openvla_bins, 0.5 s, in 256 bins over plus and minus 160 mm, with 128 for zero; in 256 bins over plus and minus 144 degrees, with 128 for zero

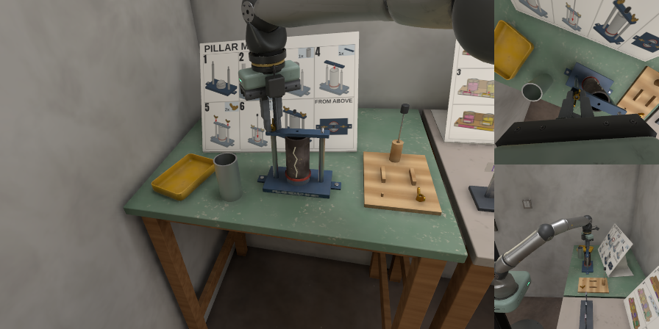R 54 -86 651, 11 82 57, 96 -24 15, 11. Camera 460, -11 -82 -57

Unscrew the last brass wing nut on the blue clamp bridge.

128 128 128 128 128 128 98
